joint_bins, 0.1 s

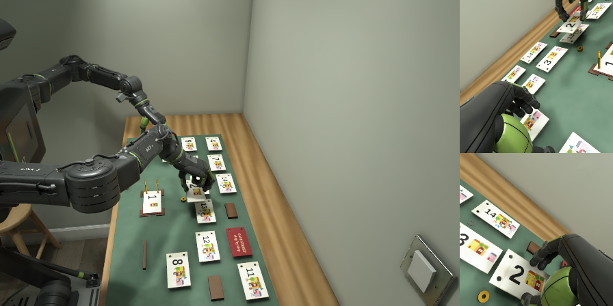R joints 97 23 -102 93 59 -70 79, 569 -47 923, 1 0 -100, 100 0 1, 41, tips 14 19 124, 23 73 125, 6 76 125, -10 43 56, -22 42 51. L joints 82 77 -85 118 88 -50 18, 438 250 926, -9 -19 -98, -89 45 0, 60, tips 15 -10 125, 21 -84 126, 4 -84 125, -12 -85 122, -28 -87 109. Torso joints 374. Base. Camera 481 -882 1587, 19 82 -53, 98 -19 6

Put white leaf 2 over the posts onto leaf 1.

130 128 127 144 126 120 143 70 128 128 128 128 128 128 128 128 128 128 128 128 128 128 128 128 128 128 128 128 128 128 160 128 128 128 128 128 128 128 128 128 128 128 128 128 128 128 128 128 128 128
